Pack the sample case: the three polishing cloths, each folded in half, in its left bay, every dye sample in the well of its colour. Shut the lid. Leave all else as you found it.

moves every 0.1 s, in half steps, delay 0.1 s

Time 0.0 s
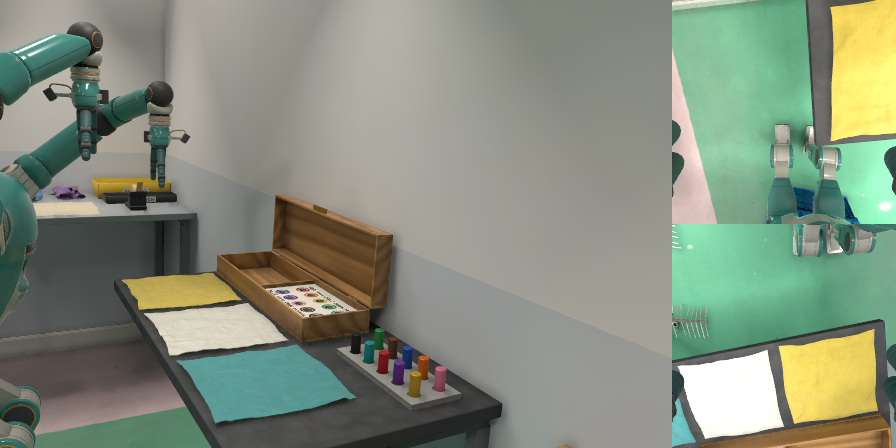C511 R363535586500600499466501594126t500425646i512574647m488574647e336512525 L376561680500600499535499406126t500575645i512426647m488426647e319525723

hold
R500496500 L500496500
R498486500e498486500 L498484500e509504505
R496472500e496472498 L498470500500500498500e515502506
R498460500500500498500e494462499 L500458500e516490504
R498450500e494458503 L500450500e513480495
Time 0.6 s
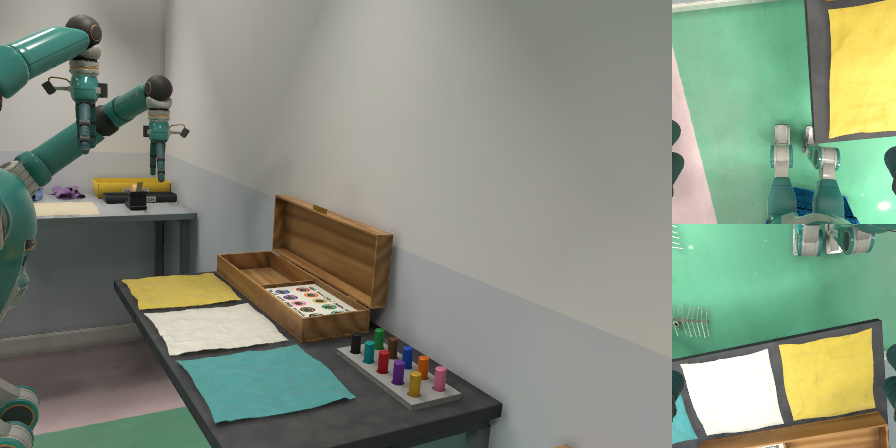C511 R362529586501600499466501594126t500425646i512574647m488574647e335507526 L376554680501600499535499406126t500575645i512426647m488426647e322524724

R498446500e493456505 L498446498e511474493
R498452500e494456501 L498452498e507470495
R498456498e492454499 L498454500e503466494
R498456498e490454499 L500454500500500498500e501464494
R500456500500500498500e492454499 L500456500e499464494
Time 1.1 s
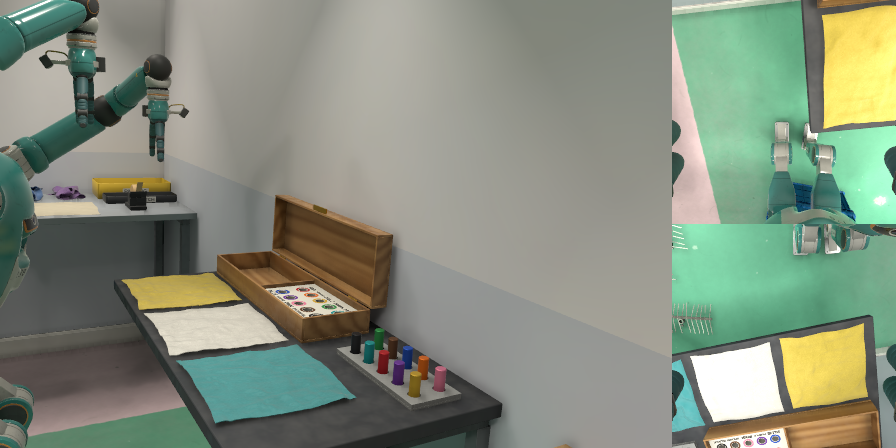C511 R361516585501600499466501594126t500425646i512574647m488574647e333494526 L375540680502600499535499406126t500575645i512426647m488426647e323516722

R500456500e492454499 L498456500e497462494
R498458500e490454497 L498456500e495460493
R498458500502500500500e490452497 L500458498e495460491
R498458500e490452497 L500458498e495460489
R500460500e492452499 L500460500e493462489
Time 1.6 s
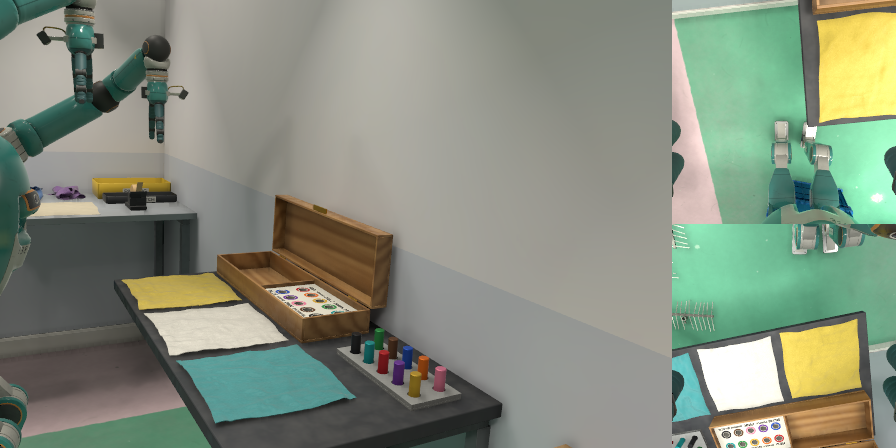C511 R361504585502600500466500594126t500425646i512574647m488574647e331481526 L375528679502600500535499406126t500575645i512426647m488426647e322505720

R502462500e496454500 L500464502e491464489
R504468502e498456500 L502472500e489466487
R508482503500500502500e498460500 L506484501500500502500e491474487
R510496503498500504500e504480502 L508502503e501494492
R508504503 L506508503500500502500e504508498
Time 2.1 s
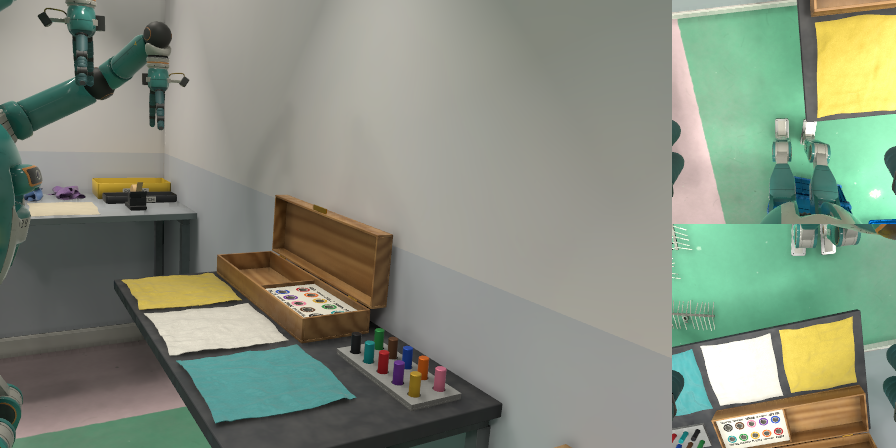C511 R362497586501600499466501594126t500425646i512574647m488574647e330471526 L375522680501600500535499406126t500575645i512426647m488426647e320498717

hold
R498494500
hold
L498496500 E500558
hold
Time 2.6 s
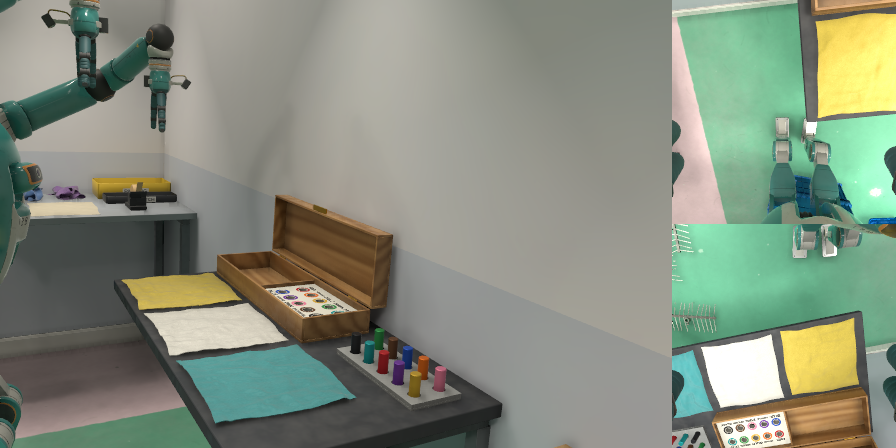C511 R363498586500600499466501594126t500425646i512574647m488574647e331471527 L376523680500600499535499406126t500575645i512426647m488426647e321499717

hold
hold
hold
hold
hold
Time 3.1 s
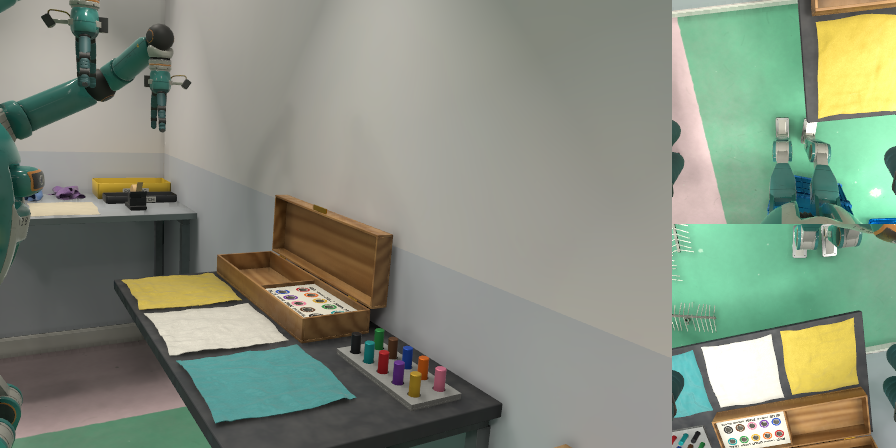C511 R363498586500600499466501594126t500425646i512574647m488574647e331471527 L376523680500600499535499406126t500575645i512426647m488426647e321499717

E495512
E483535
E472560
E467570
E474557
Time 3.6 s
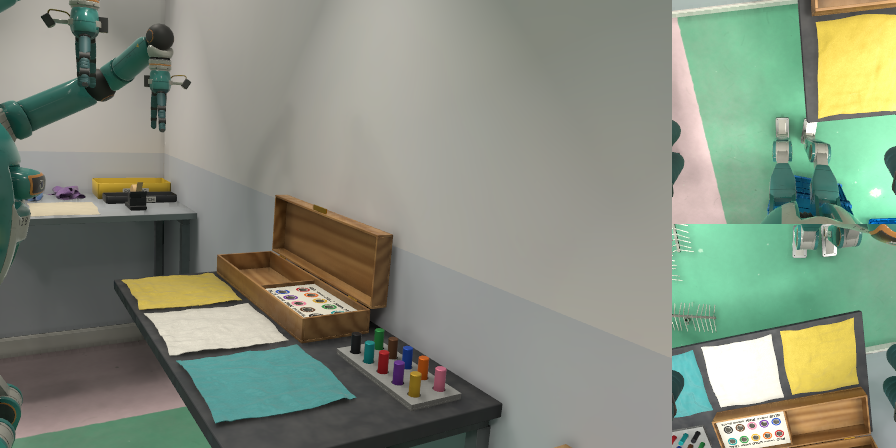C511 R363498586500600499466501594126t500425646i512574647m488574647e331471527 L376523680500600499535499406126t500575645i512426647m488426647e321499717

hold
hold
hold
hold
hold
hold
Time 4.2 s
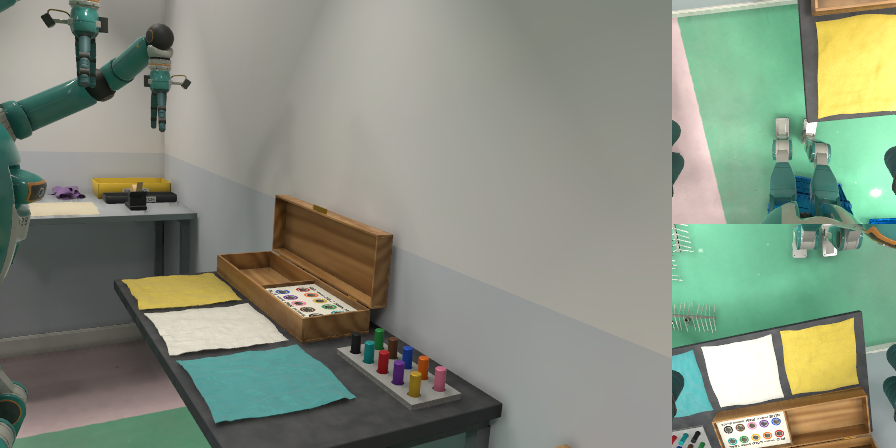C511 R363498586500600499466501594126t500425646i512574647m488574647e331471527 L376523680500600499535499406126t500575645i512426647m488426647e321499717

hold
B501499500
B503496501
B505492502
B508488504
B510483505
L502500498 B513480506
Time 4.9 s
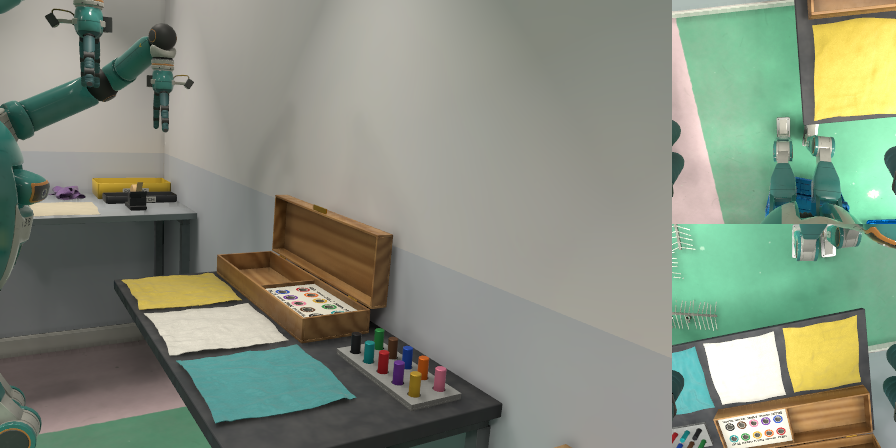C511 R367497583500600499465501594126t500425646i512574647m488574647e336471524 L380523678500600499536499407126t500575645i512426647m488426647e324499714

B515477506
B517473507
B519470508
B521468509
B522466510
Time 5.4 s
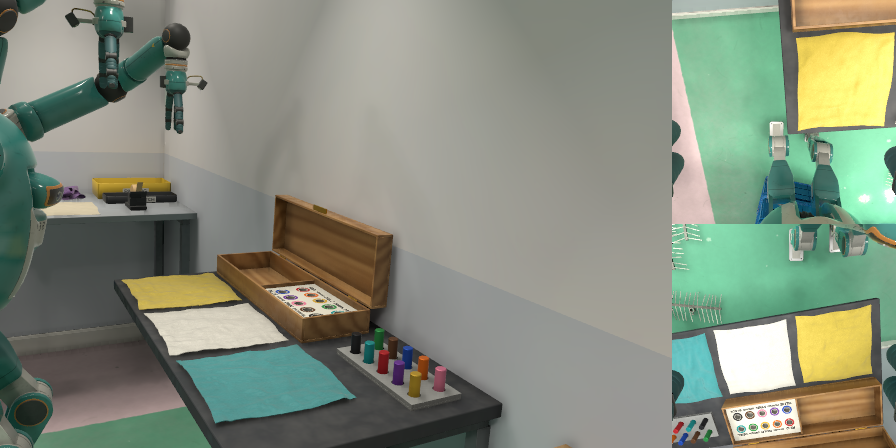C511 R382497575500600499462501593126t500425646i512574647m488574647e353471515 L392523670500600499539499408126t500575645i512426647m488426647e336499705

B523465510
B524464510
B525462511
B525461511
B525462511
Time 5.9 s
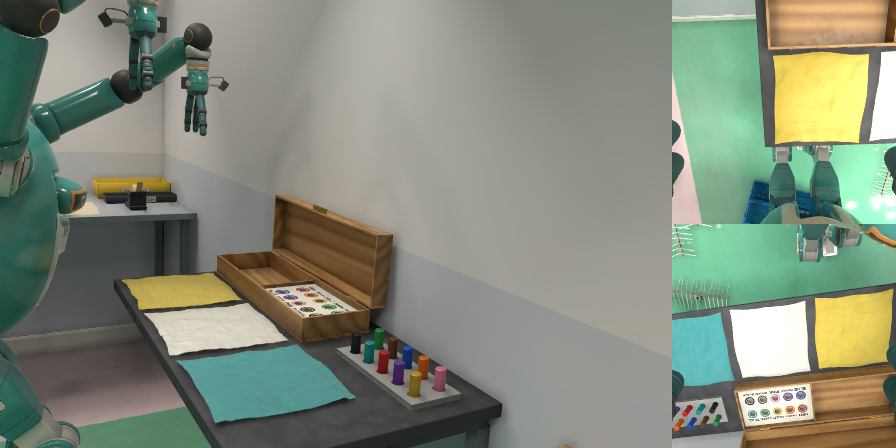C511 R403497566500600499459501591126t500425646i512574647m488574647e376471504 L409523661500600499542499409126t500575645i512426647m488426647e351499693

B524463510
B524463510
B523464510
B522466510
B520469509
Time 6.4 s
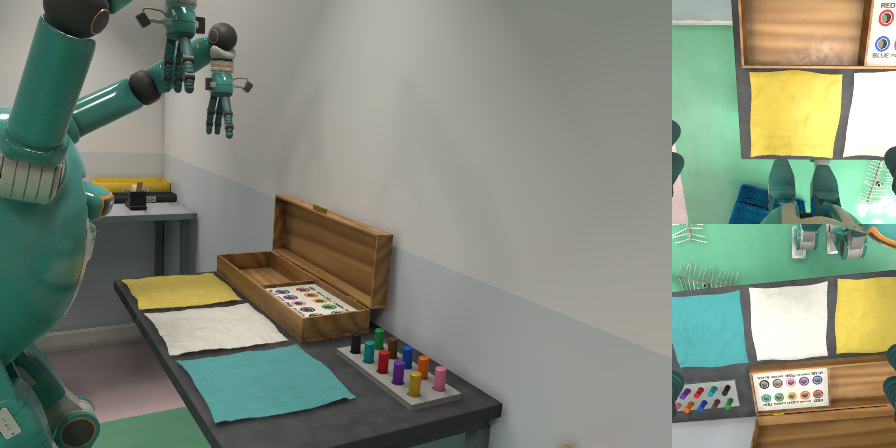C511 R424498557500600499455501589126t500425646i512574647m488574647e399471494 L426523652500600500546499411126t500575645i512426647m488426647e367499682

B519472508
B517474507
B515477506
B512480506
B510484505
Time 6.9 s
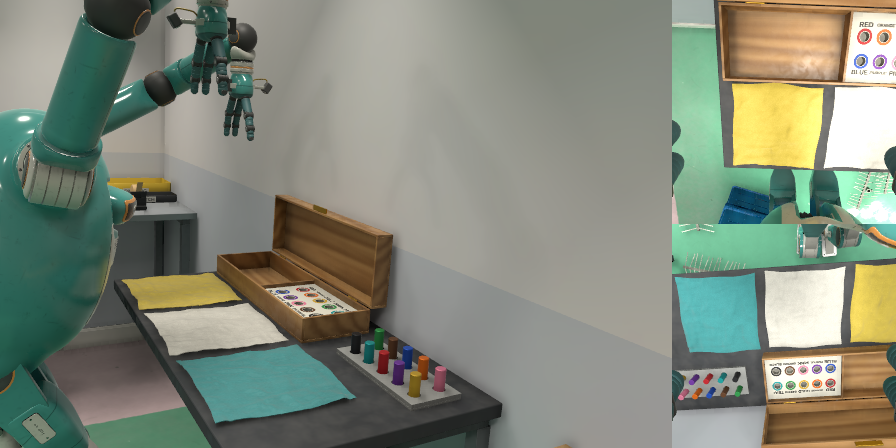C511 R439498551500600499453501588126t500425646i512574647m488574647e415471488 L438523646500600500548499412126t500575645i512426647m488426647e378499675

B508488503
B505493502
B502497501
hold
hold
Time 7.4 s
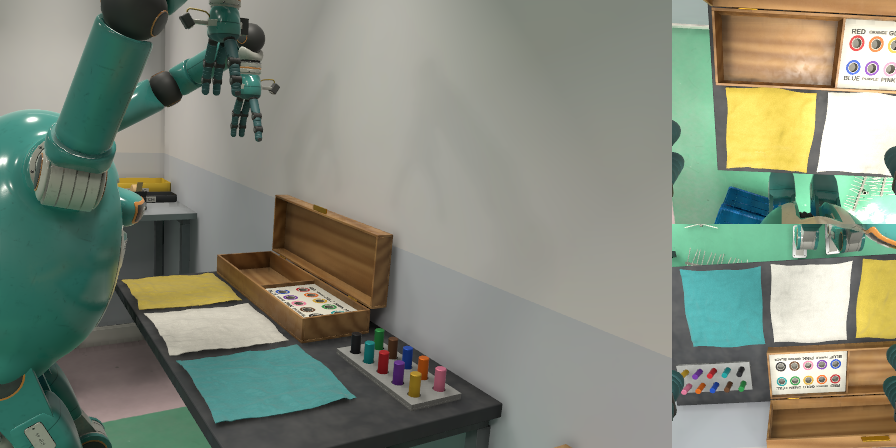C511 R442498550500600499452501588126t500425646i512574647m488574647e419471487 L441523645500600500549499413126t500575645i512426647m488426647e381499673

hold
hold
hold
E512510
E538531
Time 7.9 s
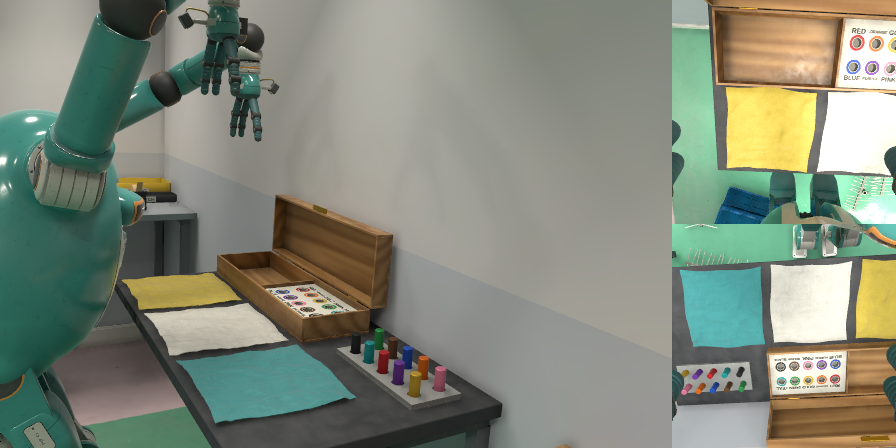C511 R442498550500600499452501588126t500425646i512574647m488574647e419471487 L441523645500600500549499413126t500575645i512426647m488426647e381499673

E570556
E594575
E599579
E581565
E550540
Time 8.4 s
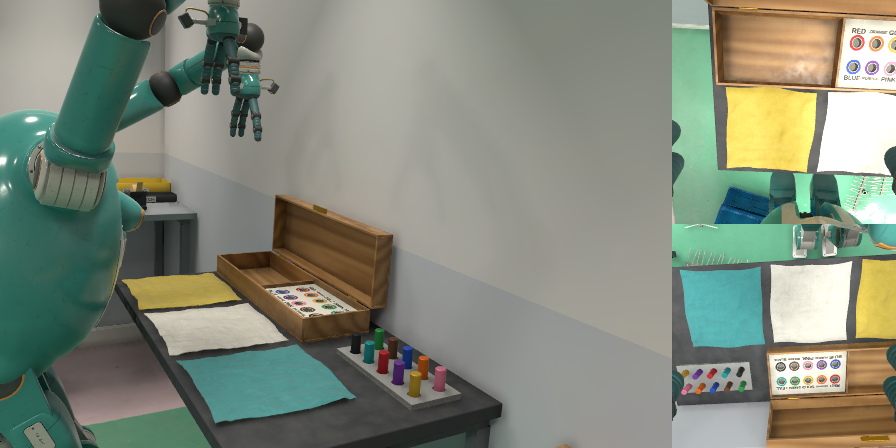C511 R442498550500600499452501588126t500425646i512574647m488574647e419471487 L441523645500600500549499413126t500575645i512426647m488426647e381499673

hold
hold
hold
hold
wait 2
L496506499500496500500t500494500i500506500m500506500
